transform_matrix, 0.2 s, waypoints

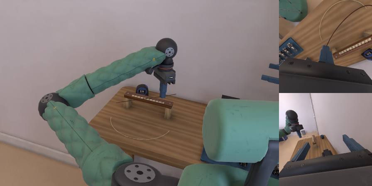R 843 -73 312, 27 96 -7, 96 -26 12, 110. L 655 335 188, -3 -4 -100, 73 68 -5, 0. Camera -387 105 780, 83 27 -49, 34 -94 7
right matrix: -0.093 0.958 0.270 0.843 0.100 -0.261 0.960 -0.073 0.991 0.117 -0.072 0.312; gripper: 0.110
left matrix: -0.681 0.731 -0.029 0.655 0.732 0.680 -0.042 0.335 -0.011 -0.050 -0.999 0.188; gripper: 0.000

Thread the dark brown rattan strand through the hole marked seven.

right matrix: -0.094 0.958 0.270 0.843 0.100 -0.261 0.960 -0.073 0.991 0.118 -0.071 0.312
left matrix: -0.757 0.650 -0.074 0.668 0.653 0.748 -0.118 0.342 -0.021 -0.138 -0.990 0.230
